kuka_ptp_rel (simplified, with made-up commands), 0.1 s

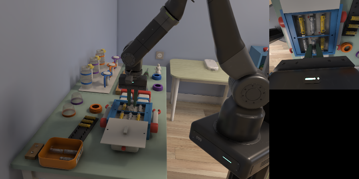R joints 44 38 104 0 39 84, 312 -332 96, 0 0 -100, 79 -62 0, 13. Torso joints 430. Base. Camera 776 386 585, -49 -75 -45, -85 53 4

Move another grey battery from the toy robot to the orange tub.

PTP_REL {A1 -1.75, A2 -0.21, A3 -1.52, A4 0.03, A5 1.68, A6 -2.71}
GRIP(0.0)
